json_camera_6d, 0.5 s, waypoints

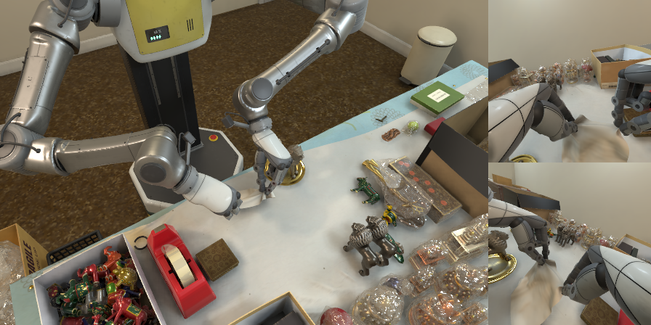R -28 105 781, 24 40 88, 85 35 -39, 0, tips 17 44 134, 18 56 135, 7 49 67, -11 46 60. L 54 66 815, -18 87 45, -80 -40 44, 0, tips 17 -44 134, 18 -58 135, 7 -49 67, -11 -47 60. Camera 768, 0 -64 -76
{"right": {"position": [-0.028, 0.105, 0.781], "rotation": [0.470, -0.844, 0.259, 0.850, 0.353, -0.392], "gripper": 0.000, "thumb": [0.017, 0.044, 0.134], "index": [0.018, 0.056, 0.135], "middle": [0.007, 0.049, 0.067], "ring": [-0.011, 0.046, 0.060]}, "left": {"position": [0.054, 0.066, 0.815], "rotation": [-0.565, 0.286, -0.774, -0.805, -0.397, 0.441], "gripper": 0.000, "thumb": [0.017, -0.044, 0.134], "index": [0.018, -0.058, 0.135], "middle": [0.007, -0.049, 0.067], "ring": [-0.011, -0.047, 0.060]}}

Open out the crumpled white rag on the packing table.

{"right": {"position": [0.006, 0.174, 0.777], "rotation": [0.465, -0.816, 0.343, 0.839, 0.283, -0.465], "gripper": 0.000, "thumb": [0.022, 0.081, 0.114], "index": [0.025, 0.022, 0.115], "middle": [0.007, 0.049, 0.067], "ring": [-0.011, 0.046, 0.060]}, "left": {"position": [0.089, 0.135, 0.811], "rotation": [-0.591, 0.263, -0.763, -0.799, -0.324, 0.507], "gripper": 0.000, "thumb": [0.022, -0.080, 0.114], "index": [0.026, -0.022, 0.114], "middle": [0.007, -0.048, 0.068], "ring": [-0.011, -0.047, 0.060]}}
